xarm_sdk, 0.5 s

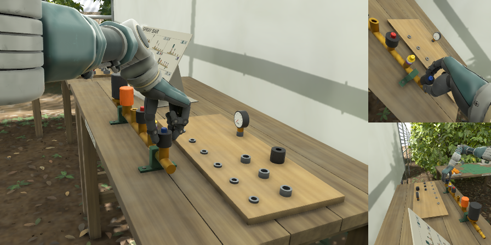R 435 -222 102, -1 0 -100, 98 21 -1, 30, tips 15 25 125, 24 69 126, 7 69 126, -10 40 66, -21 39 59. Base. Camera 143 -802 369, 48 81 -34, 87 -49 4
arm.set_servo_cartesian([434.8, -221.7, 102.3, -179.6, -0.2, 102.4])
arm.set_gripper_position(262)
arm.move_thumb(14.6, 24.8, 124.8)
arm.move_index(23.7, 69.5, 125.6)
arm.move_middle(6.5, 69.3, 125.6)
arm.move_ring(-9.9, 40.4, 65.8)
arm.move_little(-21.4, 38.9, 59.5)
base.move(0.0, 0.0, 0.0)

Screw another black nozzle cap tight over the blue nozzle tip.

arm.set_servo_cartesian([435.5, -221.8, 102.4, -179.3, 0.5, 71.2])
arm.set_gripper_position(101)
arm.move_thumb(16.9, 47.5, 118.3)
arm.move_index(21.9, 56.2, 122.5)
arm.move_middle(6.0, 56.3, 121.2)
arm.move_ring(-9.9, 40.4, 61.0)
arm.move_little(-20.3, 39.9, 55.3)
base.move(-0.2, 0.0, 0.0)
